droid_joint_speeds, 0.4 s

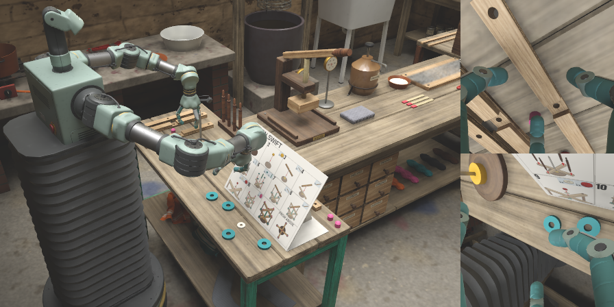R joints 70 76 -81 91 -85 83 -77, 440 -391 937, 5 56 -83, -50 -70 -51, 102, tips 0 -85 146, 20 12 147, -60 34 147. L joints 82 14 -111 55 -106 79 -78, 614 132 822, 0 0 -100, -12 -99 0, 72, tips 0 44 147, 38 -22 146, -38 -22 146. Torso joints 401. Base. Camera -444 -1514 1959, 51 65 -56, 78 -62 -1

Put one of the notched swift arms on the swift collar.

[0.00, -0.01, 0.00, -0.01, 0.00, 0.01, 0.00, 0.28, 0.000, 0.000, 0.000, 0.000, 0.000, 0.000, 0.000, 0.000, 0.000, -0.04, -0.01, 0.01, -0.07, 0.02, -0.02, -0.06, 0.49, 0.000, 0.000, 0.000, 0.000, 0.000, 0.000, 0.000, 0.000, 0.000, 0.000, 0.000, 0.000, 0.000]
